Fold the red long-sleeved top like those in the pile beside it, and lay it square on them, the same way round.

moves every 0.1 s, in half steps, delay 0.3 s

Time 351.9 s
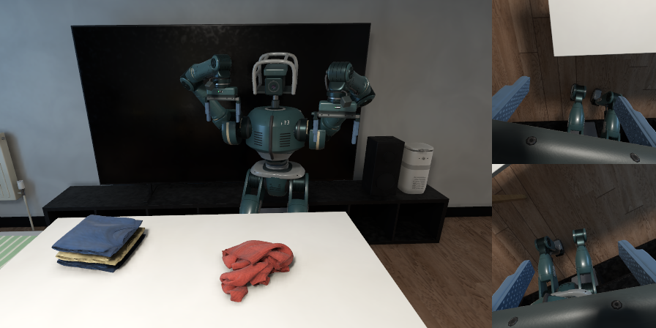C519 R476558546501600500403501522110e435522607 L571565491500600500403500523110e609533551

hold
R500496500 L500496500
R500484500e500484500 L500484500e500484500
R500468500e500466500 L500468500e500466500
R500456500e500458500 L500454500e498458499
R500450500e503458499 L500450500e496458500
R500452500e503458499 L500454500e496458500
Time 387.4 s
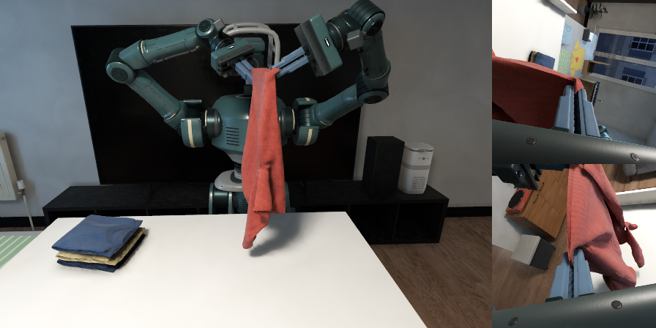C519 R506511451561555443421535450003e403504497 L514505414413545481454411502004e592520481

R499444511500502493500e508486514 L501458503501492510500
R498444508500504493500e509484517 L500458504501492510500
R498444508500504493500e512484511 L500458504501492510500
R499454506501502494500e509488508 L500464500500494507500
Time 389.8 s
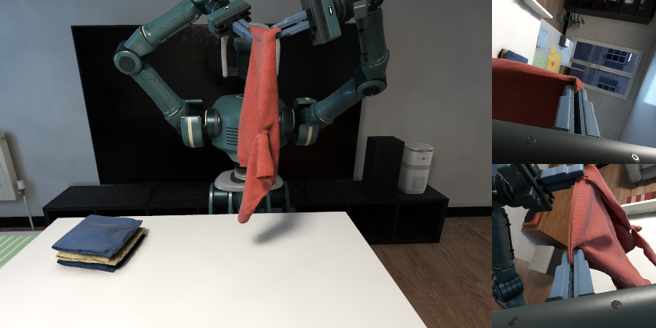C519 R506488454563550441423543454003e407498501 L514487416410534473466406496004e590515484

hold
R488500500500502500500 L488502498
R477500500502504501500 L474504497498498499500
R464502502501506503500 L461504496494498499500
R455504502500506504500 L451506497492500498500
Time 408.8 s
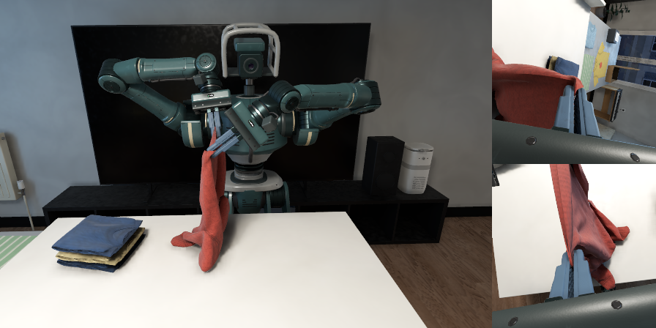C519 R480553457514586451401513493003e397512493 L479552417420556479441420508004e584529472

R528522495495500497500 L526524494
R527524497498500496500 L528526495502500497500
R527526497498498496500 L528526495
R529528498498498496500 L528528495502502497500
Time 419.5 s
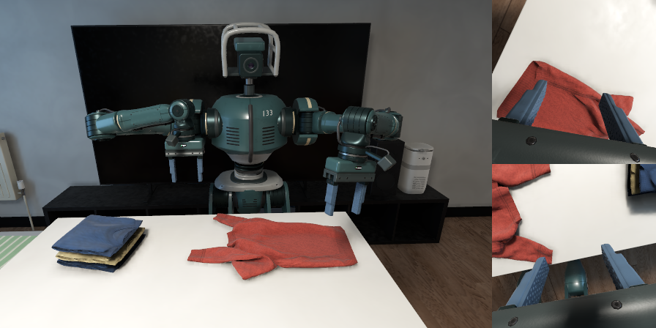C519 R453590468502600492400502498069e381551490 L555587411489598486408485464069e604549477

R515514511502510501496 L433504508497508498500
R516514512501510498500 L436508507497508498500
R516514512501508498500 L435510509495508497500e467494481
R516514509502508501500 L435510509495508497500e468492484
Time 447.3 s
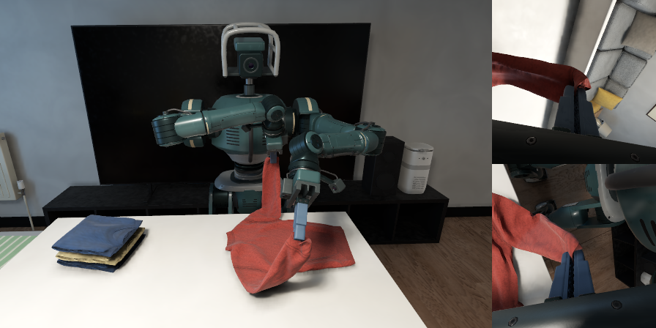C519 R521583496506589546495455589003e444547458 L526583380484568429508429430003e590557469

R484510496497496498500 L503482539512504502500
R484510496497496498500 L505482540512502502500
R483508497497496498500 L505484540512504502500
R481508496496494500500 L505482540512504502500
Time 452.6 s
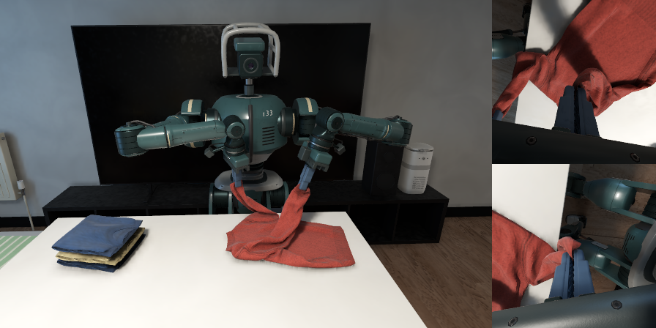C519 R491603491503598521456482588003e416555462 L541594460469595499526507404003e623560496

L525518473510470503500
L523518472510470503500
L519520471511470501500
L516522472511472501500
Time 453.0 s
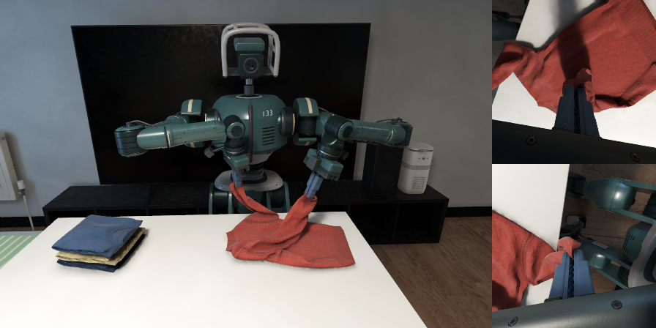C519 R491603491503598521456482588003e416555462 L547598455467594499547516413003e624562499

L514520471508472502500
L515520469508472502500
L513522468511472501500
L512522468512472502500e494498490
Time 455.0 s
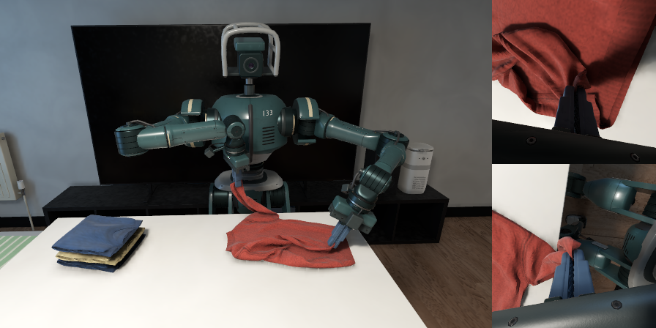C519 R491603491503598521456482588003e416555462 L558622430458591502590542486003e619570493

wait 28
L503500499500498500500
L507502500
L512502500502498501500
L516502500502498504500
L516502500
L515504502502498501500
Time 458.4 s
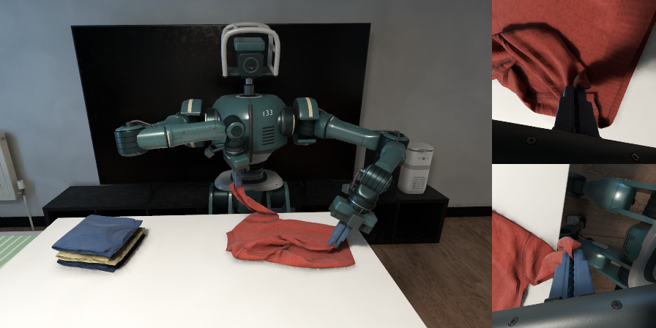C519 R491603491503598521456482588003e416555462 L559622430458591502590542487003e620570493

L515504502502496501500
L516504500501496503500
L513502501501498503500
L509502500502498501500
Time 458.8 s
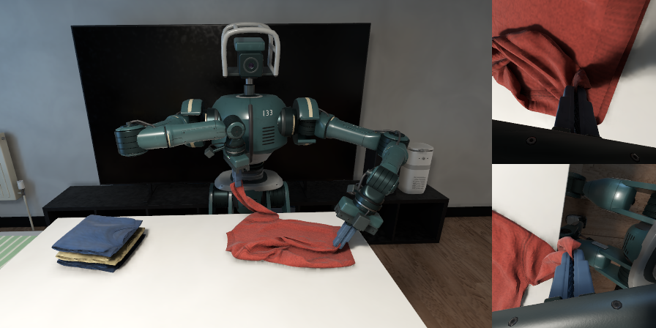C519 R491603491503598521456482588003e416555462 L562623430456590502589544489003e621570495

L504500500
hold
hold
hold
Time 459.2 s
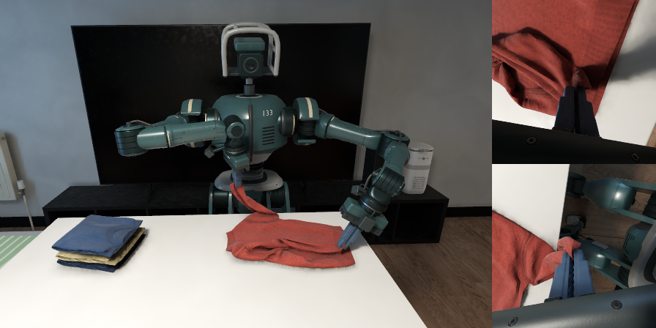C519 R491603491503598521456482588003e416555462 L565623430455589502589545491003e621570496

R500500500498498499500 L496492502497504501500
R498500499 L493482508496510500500
R497502501498496499500 L488472514494514499500
R496502500498494499500 L484466516491518500500
R496502500 L483464518489520499500
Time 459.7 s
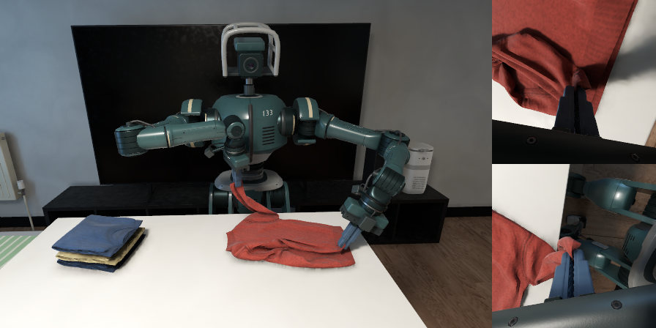C519 R491603491503598521455483588003e415555462 L564622430455589502589545488003e622570496

R497502501500496500500 L482464520489518499500
R497502501498494499500 L481466521489518499500
R496502500498494499500 L481468521490520497500
R496502500498496499500 L481468521490520497500
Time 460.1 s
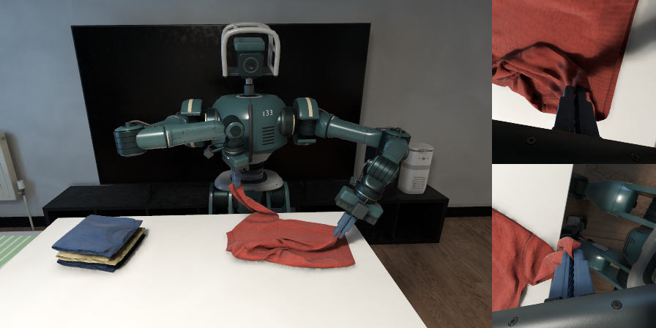C519 R490603491503598520453484587003e415555462 L561615434457590502587542473003e623567498

R496502500498496499500 L480470523491520500500
R496502500498494499500 L480474523491520500500
R496502500500494500500 L478476522489520499500
R496504500500494500500 L477476524489522499500
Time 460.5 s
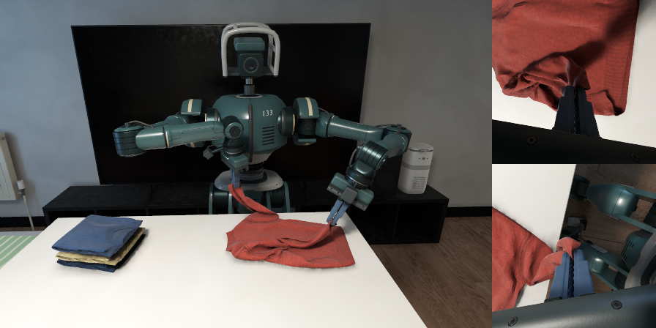C519 R489604491503598519449485585003e414555463 L557607439459591500582538457003e624565499

R496504500498494499500 L476476526489526499500
R496502500498494499500 L473478526489528499500
R494502499498494499500 L472478528488528498500e501484498
R494504499498494499500 L472478528487526499500e498486496
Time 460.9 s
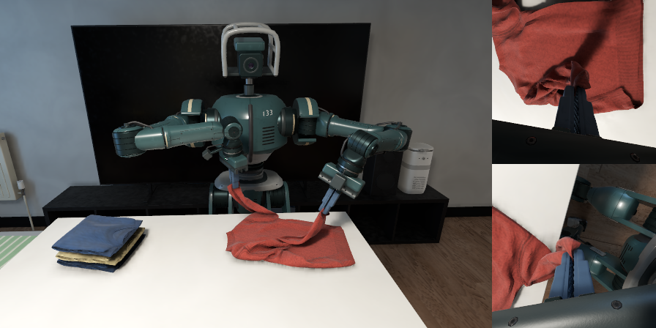C519 R488605491503598518445486583003e413556463 L552602444460591500574533441003e624564499

R496504500500494500500 L471478530488526500500
R497504498500494500500 L471480530489528499500
R495504497498494499500 L471482530489528499500
R494504499498494499500 L471484530488528498500
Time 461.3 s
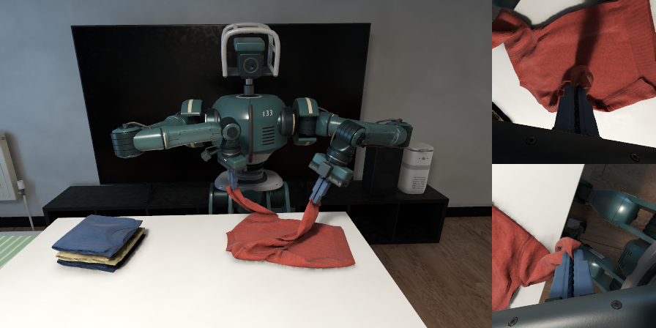C519 R487605491502598517442487580003e412557464 L546597451461592499560525424003e624561498

R496504500500494500500 L473486531488528498500
R496504500500494500500 L477490533488528500500
R496504500499494497500 L479494532488526500500
R496504500498494499500 L482498531491524500500
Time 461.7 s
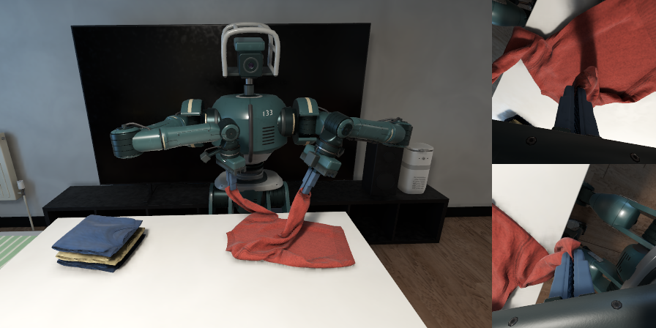C519 R486606490502599517438488578003e411557464 L540593457462593499543517411003e622560496

R494504499498494499500 L483504534493522500500
R494504499498492499500 L485512535495518501500
R496504500498492499500 L485518535495518501500
R496506500498494499500 L484524537494518503500
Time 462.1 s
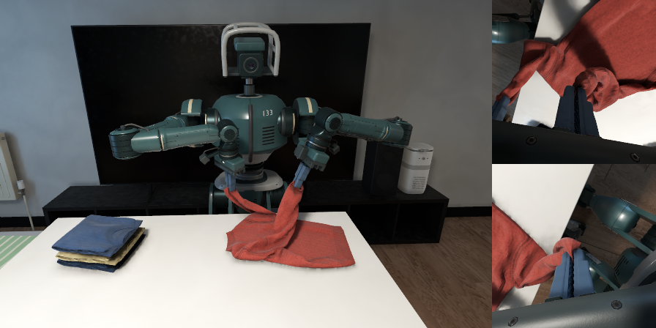C519 R485607490502599516435489575003e410558465 L535592465462593499525509404003e622560496

R494506499498494499500 L486528536495518504500
R494504499498492499500 L487530534496518502500
R496504500497492501500 L488532532495518501500
R496506500497494501500 L492532530495516501500
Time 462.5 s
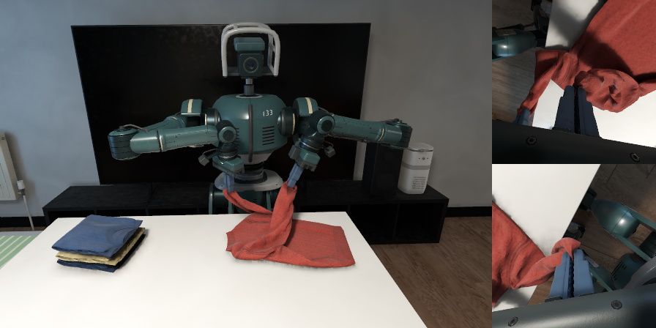C519 R483608490502599515431491572003e409559465 L532597473460592500511505401003e623563497

R498504499498494499500 L496532528496514502500e506510513
R498504499499494497500 L496534523498510503500e508506514
R498504499499494497500 L497536521501508503500e503514511
R498502499500494500500 L496536519502506504500e503518511
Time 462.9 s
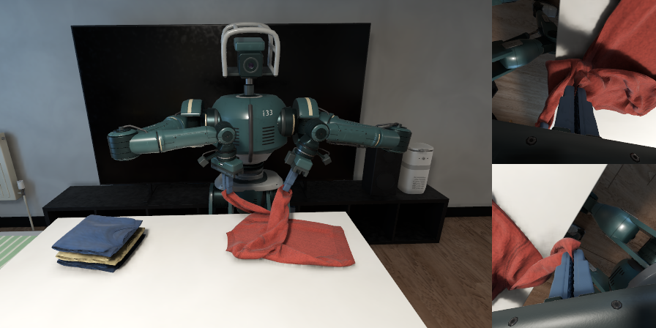C519 R482609490501599513427492568003e408559465 L530604480459591502498501400003e624566499

R498502499 L497538517502504504500
R499502502500496500500 L499532513501504503500
R499502502 L500522509
L500512504500502500500
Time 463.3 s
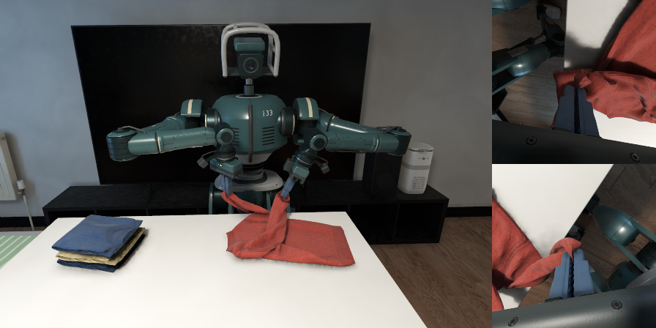C519 R482610490502599513424493565003e408560466 L529612484457590505492502400003e625569502

hold
hold
hold
hold
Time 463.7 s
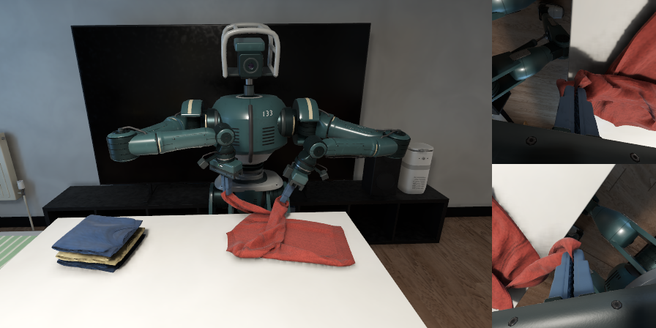C519 R482610490502599513423493564003e407560466 L529616486456590506491502400003e625571503

L505500499500504500500
L514500496499510497500
L522500494498516496500
L527500493498520496500
L530500492499522495500
L528500491499524495500
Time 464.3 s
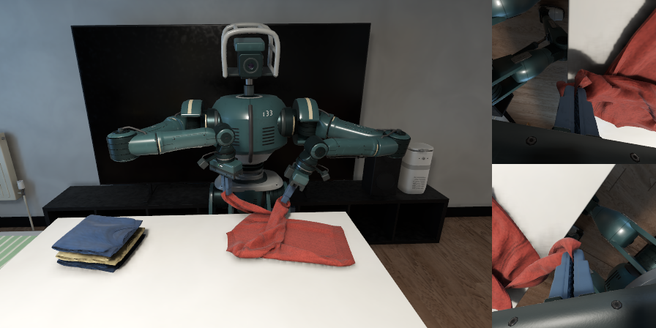C519 R482610490502599513423493564003e407560466 L531616485458590508485502401003e626570504

L528500488497522494500
L528502488496522495500
L528502488495522497500
L526502487492522498500
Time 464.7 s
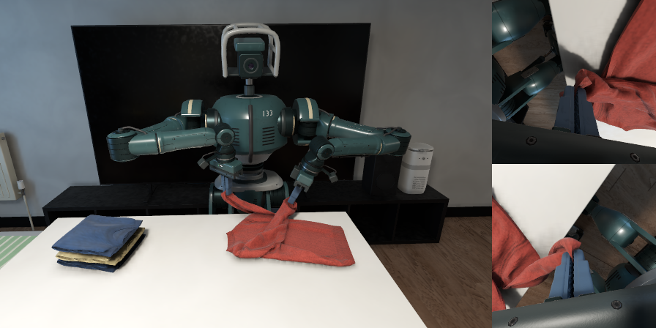C519 R482610490502599513423493564003e407560466 L538616483463592513469501405003e627569505

L525502484490520497500
L524504482490520497500
L524506482491522500500
L523506483491520500500
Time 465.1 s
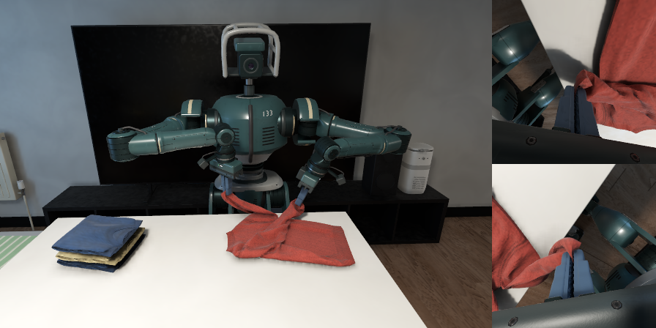C519 R482610490502599513423493564003e407560466 L543617480468594514454497412003e628568507

L520504486492516498500
L513502489495512497500
L506502494498506499500
hold
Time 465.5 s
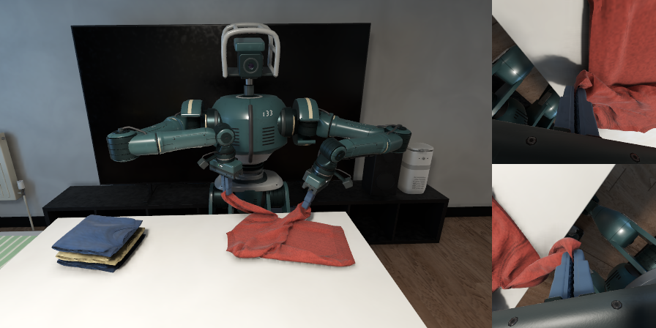C519 R482610490502599513423493564003e407560466 L549618476471595512441492420003e629568509

hold
hold
hold
hold
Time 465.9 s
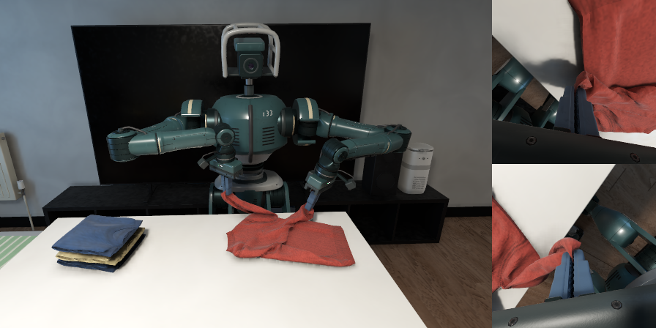C519 R482610490502599513423493564003e407560466 L550618475472595512438491422003e629568508

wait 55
L500498500
L496492500501494503500
L491486500501488505500
L487478499500480507500
L485472498501474510500
L486472497502472513500
L486472497502472513500
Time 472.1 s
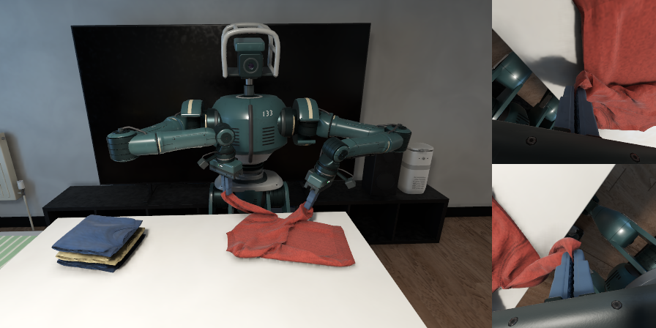C519 R482610490502599513423493564003e407560466 L548616475468594511443490418003e629567509

L486474497501472510500
L488476498501472510500
L490478497502472513500
L493480496502472513500
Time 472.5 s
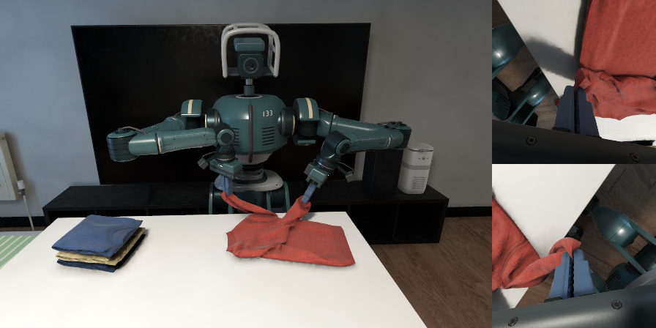C519 R482610490502599513423493564003e407560466 L545610475459591504463488408003e631565513

L496484495503472511500
L499486495505472512500
L500486491505472515500
L501486487505474515500
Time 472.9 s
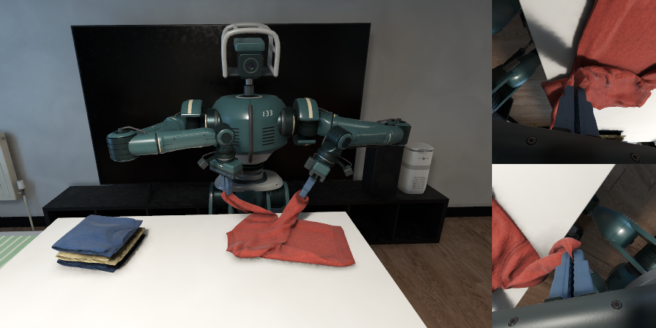C519 R482610490502599513423493564003e407560466 L543605474451587496485487402003e632564518

L503488483506474513500
L506488478506472513500
L506488473505472515500
L507490472504474514500
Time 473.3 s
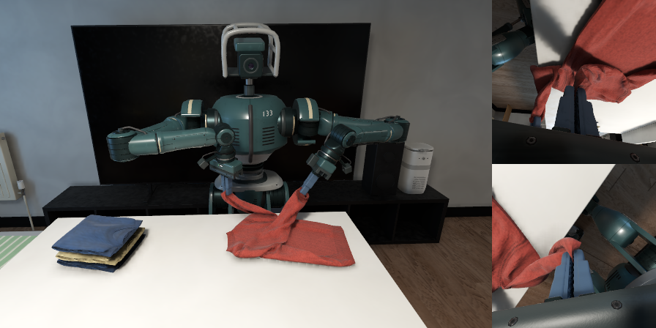C519 R482610490502599513423493564003e407560466 L543602472444582489506491401003e634563523

L508492470504474514500
L509492468505474515500
L510494471508474514500
L509498473510476510500
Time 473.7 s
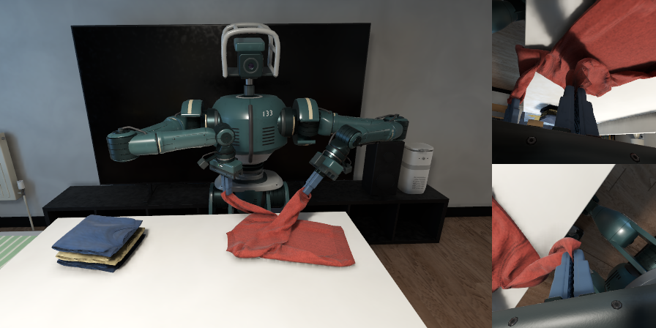C519 R482610490502599513423493564003e407560466 L545599466439577480528496404003e635562526

L510502474514480508500
L513504473519484506500
L513506473524486507500e496500475
L516508472525486505500
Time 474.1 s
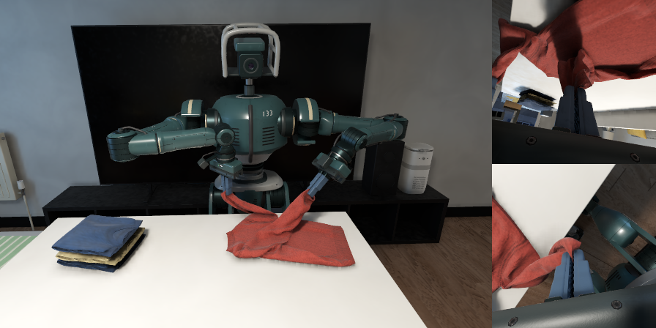C519 R482610490502599513423493564003e407560466 L546598459437572473545506411003e634562526

L516510472523486504500
L517512470523486504500
L517514470525486505500
L517516470524486507500
